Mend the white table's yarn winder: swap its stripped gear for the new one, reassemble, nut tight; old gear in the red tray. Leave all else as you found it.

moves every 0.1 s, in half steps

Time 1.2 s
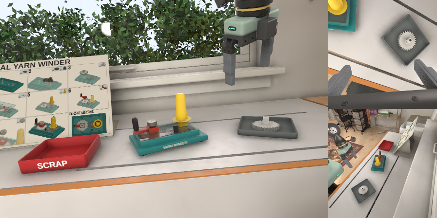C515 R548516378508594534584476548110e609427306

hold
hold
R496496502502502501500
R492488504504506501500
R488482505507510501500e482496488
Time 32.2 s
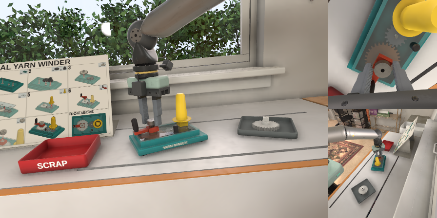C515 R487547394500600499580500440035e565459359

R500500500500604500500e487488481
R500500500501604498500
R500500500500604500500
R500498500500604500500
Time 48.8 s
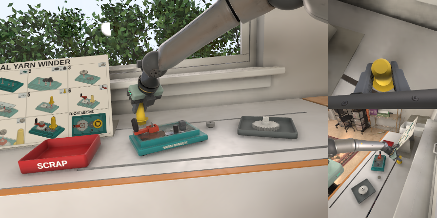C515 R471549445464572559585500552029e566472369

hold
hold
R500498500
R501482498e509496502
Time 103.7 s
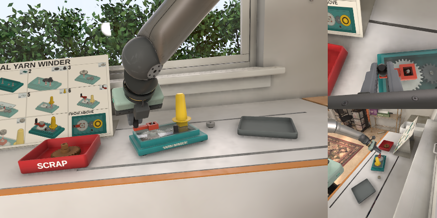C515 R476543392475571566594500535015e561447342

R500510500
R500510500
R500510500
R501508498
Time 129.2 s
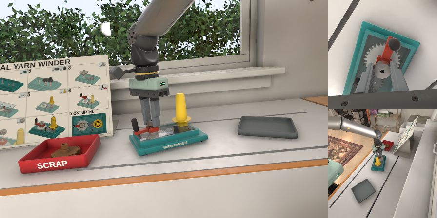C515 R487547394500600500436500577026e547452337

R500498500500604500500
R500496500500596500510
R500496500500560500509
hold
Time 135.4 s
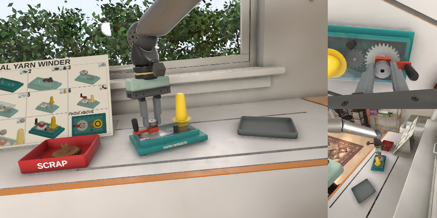C515 R487547394500600500409500459026e554453345

R499498502502604501500
R499498502500604500500
R499498502500604500500
R499498502500604500500
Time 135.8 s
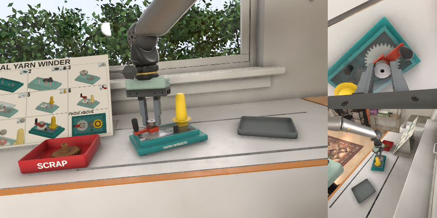C515 R487547394500600499404500528026e550452340

R499498502500604500500
R499498502500604500500
R500498503500598500510
R500498503500560500509
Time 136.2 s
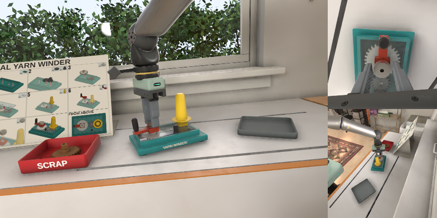C515 R487547395500600500456500590035e546452336

R500498500
R501500498501502498500
R501500498501492498500
R500502500500454500500
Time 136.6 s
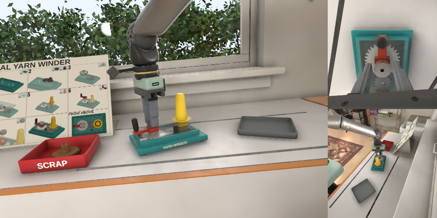C515 R487547394500600500457500590035e546452335

R500502500500416500500
R500500500500400500500
R500500500500396500500
R502500501500394500500
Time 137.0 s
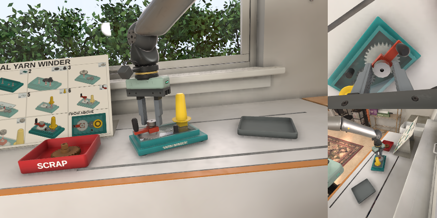C515 R487547394500600500405500531035e549452339

R500500500500394500500
R500500500500396500500
R500500500500396500500e523506526
R500500500500396500500
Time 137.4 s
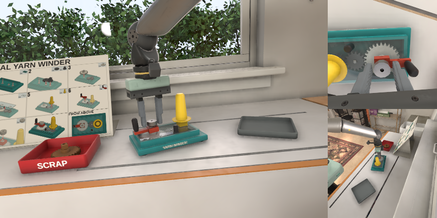C515 R487547394500600500408500461035e554452344

R500500500500396500500
R500500500500396500500
R502500501500396500500
R500500500500396500500
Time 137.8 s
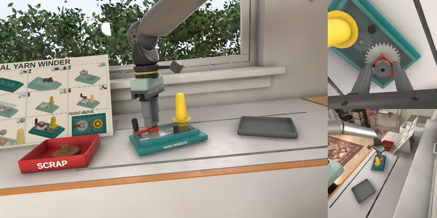C515 R487547395500600500464500407035e558454349

R500500500500394500500
R500502500500396500500
R500500500500396500500
R500500500501396498500
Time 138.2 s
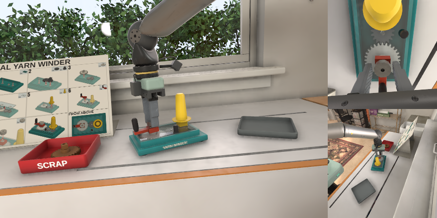C515 R487547395500600500552500415035e562456354

R500500500500396500500
R500500500500396500500
R500500500500396500500
R498502499500394500500
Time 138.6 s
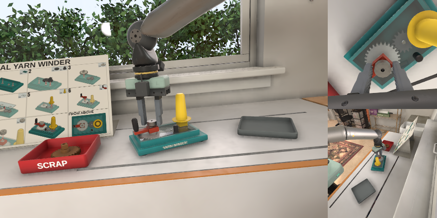C515 R487547394500600500595500469035e565459359

R500500500500396500500
R500500500500396500500e520522529
R500500500500402500500
R502502501500440500500
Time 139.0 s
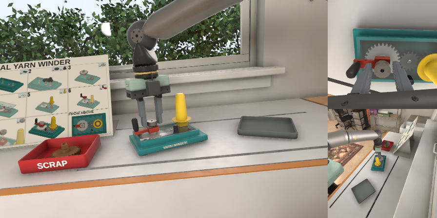C515 R487547395500600500586500550035e569463365

hold
hold
R500500500499500502465
hold
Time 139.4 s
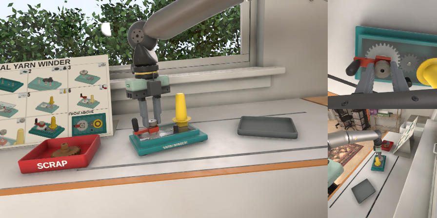C515 R487547394500600500585501553026e570464366

hold
hold
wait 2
R500500500500546500500
R500500500500592500500
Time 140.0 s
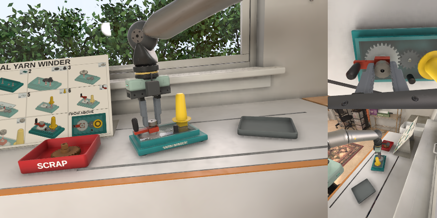C515 R487547394500600500592500540026e569463365

R500500500500604500500
R500500500500604500500
R500500500500606500500
R500500500500606500500
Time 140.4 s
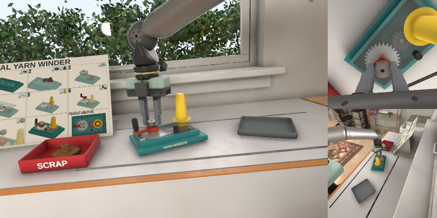C515 R487547394500600500588500452026e565459359

R498500499500606500500
R498500499500606500500
R498500499500606500500
R497500500500606500500
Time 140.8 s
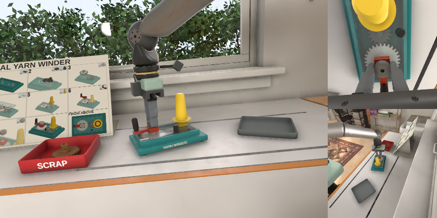C515 R488547394500600500535500406026e561455354

R497500500500606500500
R497498500500604500500
R497498500500604500500
R499498502500606500500
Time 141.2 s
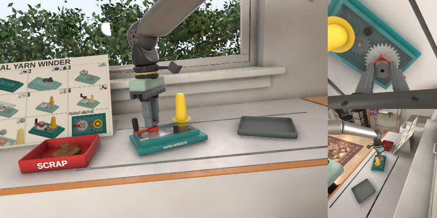C515 R488547394500600500447500415026e557453348

R499498502500606500500
R499498502500606500500
R499498502500606500500
R499498502500602500500
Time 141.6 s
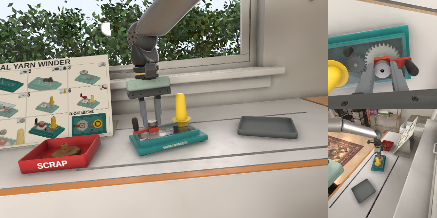C515 R487547394500600500404500471026e553452343

R499498502500590500500
R499498502500574500500
R499498502502558501500
R500498503502544501500
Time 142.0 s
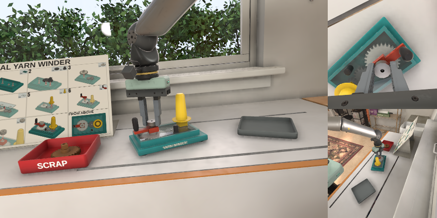C515 R487547394500600500404500528026e550452340

R500498503500534500500
R500498503500528500500
R499498502500520500500
R500498500500518500500
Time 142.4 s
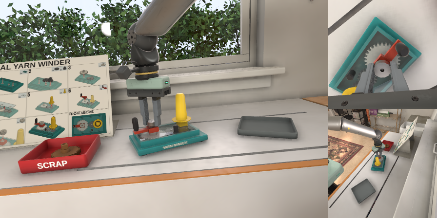C515 R487547394500600500412500547027e549452339

hold
R500498500500508500500
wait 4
R500496500
hold
hold
R500496500500504500510
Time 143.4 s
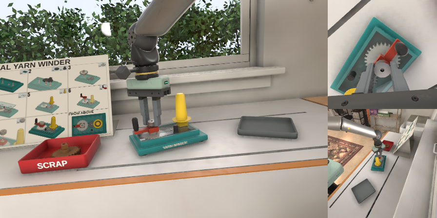C515 R487547394500600500413500549027e549452339

R500496500500504500508
hold
hold
R501490498
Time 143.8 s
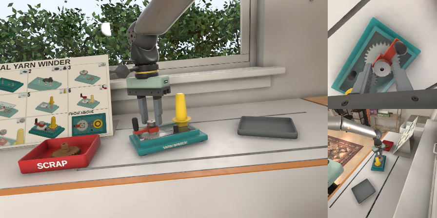C515 R487547394500600500414500551035e549452339

R501468498
R506440492
R514418486
R525406479
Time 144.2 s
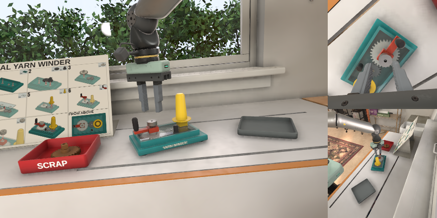C515 R489534393500600500414500551035e553447335

R530408473
R529422474
R522444479
R514468489
